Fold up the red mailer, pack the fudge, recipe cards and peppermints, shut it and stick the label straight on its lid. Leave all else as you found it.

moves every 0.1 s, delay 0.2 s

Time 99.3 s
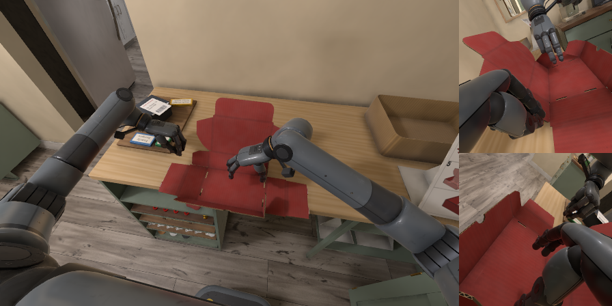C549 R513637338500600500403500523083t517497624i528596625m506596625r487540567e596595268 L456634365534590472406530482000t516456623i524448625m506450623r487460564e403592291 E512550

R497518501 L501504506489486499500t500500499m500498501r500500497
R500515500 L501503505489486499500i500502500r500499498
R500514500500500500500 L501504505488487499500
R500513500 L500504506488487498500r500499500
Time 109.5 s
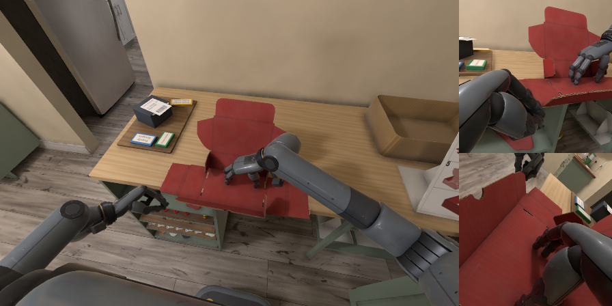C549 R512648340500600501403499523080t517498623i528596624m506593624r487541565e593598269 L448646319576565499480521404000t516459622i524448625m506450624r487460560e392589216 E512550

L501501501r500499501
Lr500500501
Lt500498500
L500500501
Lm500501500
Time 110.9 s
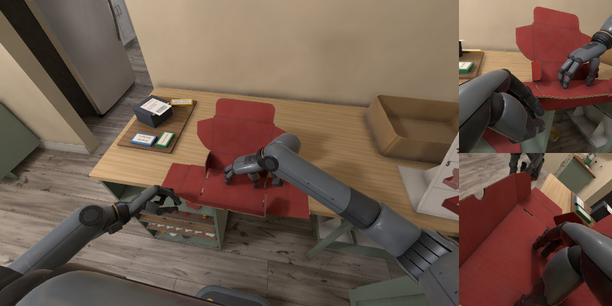C549 R512648340500600501403499523080t517498623i528596624m506593624r487541565e593598269 L459643319576565499480521404007t516465623i525441625m506442625r487460566e390587218 E512550

L503497506500500501500t500505500i501491500m500494500
L504498504i501493500
L505499503500500502500t500505500i501492500m500495500
L505499503t500505500i501492500m500495500
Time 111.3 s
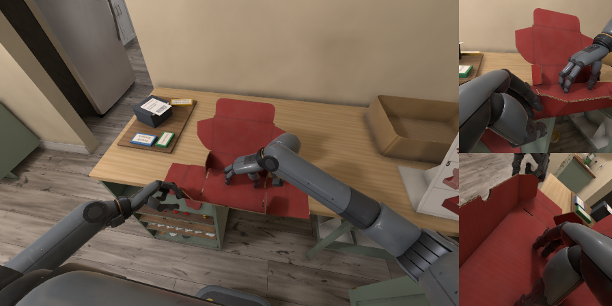C549 R512648340500600501403499523080t517498623i528596624m506593624r487541565e593598269 L460641321575566499480521404020t516471624i525433624m506435625r487460567e389587220 E512550

L505498503501500501500t500505500i501493500m500495500
L504498503501500502500t500505500i501493500m500495500e496497503
L504499503t500505500i501494500m500496500e496497504
L506499503500499502500t500506500i501493500m500495500
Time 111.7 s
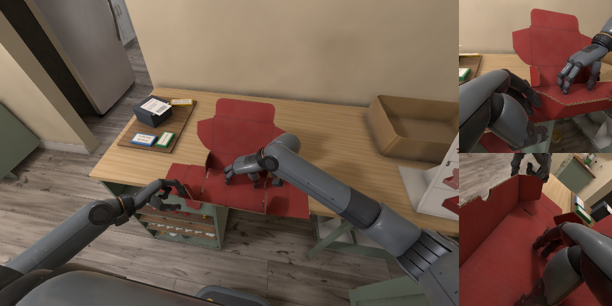C549 R512647340500600501403499523080t517498623i528596624m506593624r487541565e593598269 L462641322573568499479521404031t516476623i526426624m506430625r487460567e387586222 E512550

L509499503500499502500i501494501m500496500
L512499504500499503500t501506500i501494501m500495500
L515499505501499504500i500495501m500496500
L518498503500499504500t500501500i500499500m500499500
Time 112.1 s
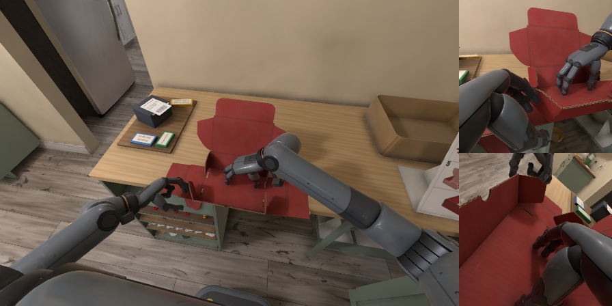C549 R512647340500600501403499523080t517498623i528596624m506593624r487541565e593598269 L465640322571571500480520404042t516482623i527420624m506425625r487460567e389588222 E512550

L521496501498499504500t500499500i500501500
L520496500497500504500t500496500i500504500m500504500
L516497500496500503500i500505500
L513498500495500502500t500496500i500505500m500505500
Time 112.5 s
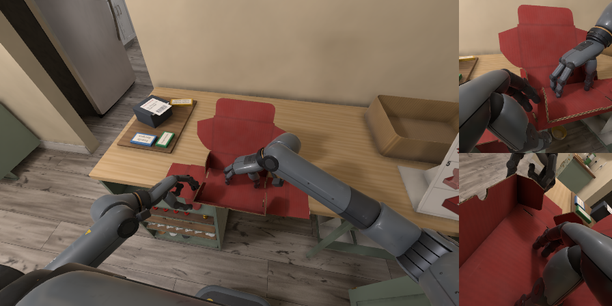C549 R512647340500600501403499523080t517498623i528596624m506593624r487541565e593598269 L474638322566575499479517404042t517482623i526421625m506425625r487460567e397598220 E512550

L511499500495500501500t500501500i500505500
L509500501496500501500i500501500m500505500
L507501502497500501500t501495499i500502499m500502499
L506502503497500501500t501486498i500505499m500505498r500500497
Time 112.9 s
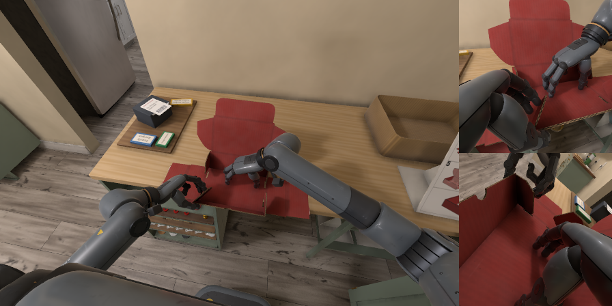C549 R512647340500600501403499523080t517498623i528596624m506593624r487541565e593598269 L478638322564576494479510403038t516482624i526425625m506430625r487460567e401602221 E512550

L505502504497500501500t501484497i500506499
L505502505496500500500i499507500m500505499r500500497
L505503505495500500500t501491498i499507499m500504499r500500497
L505502507493500501500t501491498i499508498m500505499r500500497
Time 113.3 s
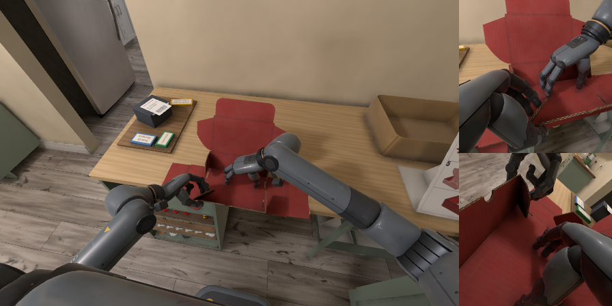C549 R512647340500600501403499523080t517498623i528596624m506593624r487541565e593598269 L480638323564576490479504402022t517471622i526430624m506435623r487460564e403605224 E512550

L504501510490500503500t501489498i499508498m500505499r500500497
L504501513487500503500t502486496i500507498m500505498r500500497
L505502514485500503500t502485495i500506499m500505498
L504501511488500503500t502484494i500506498m500504498r500499497
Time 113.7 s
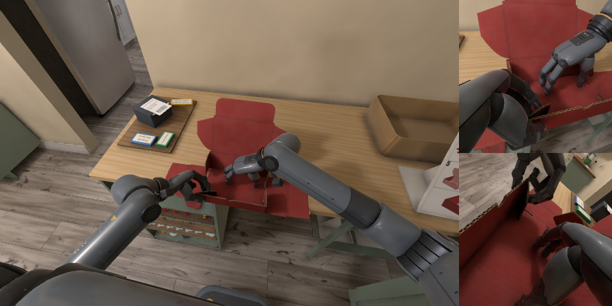C549 R512647340500600501403499523080t517498623i528596624m506593624r487541565e593598269 L482639326561576477479487403009t517465621i525438622m506441621r487460560e403608233 E512550

L502500507494500501500t503483494m500504499
Lt504479492i499507498m500509498
Lr500499499
L500500503503500500500t504479492i499506499m500510497
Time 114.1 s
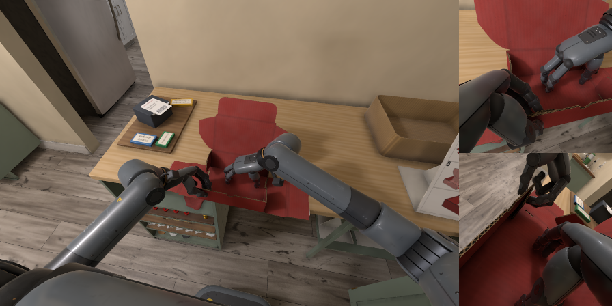C549 R512647341500600502403499524081t516497623i528596624m506594624r487541565e593598269 L483639327560575471480479404003t515463620i524443621m506443621r487459558e403609240 E512550

L498500500507500499500t505478492i499506499m500510496r500499499
L496500498510500498500t504484495i500504500m500507498r500499499
L495500497511500498500t503492498i500501500m500505498r500499499
L494499496511500498500t501496499m500503499
